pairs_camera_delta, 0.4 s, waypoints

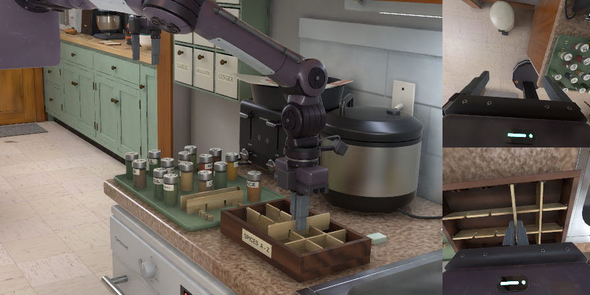R 151 147 1279, -1 97 25, 51 22 -83, 3. L -220 -260 1906, -2 97 25, 55 22 -80, 110. Base. Camera 527, 1 -97 -25

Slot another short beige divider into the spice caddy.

R: position x=-1 y=+17 z=+5 rotation rx=+0.0 ry=+0.0 rz=+0.0 grip=-3 | L: position x=+0 y=+0 z=+0 rotation rx=+0.0 ry=+0.0 rz=-0.1 | base forward=+0 left=+0 turn_left=+0.0
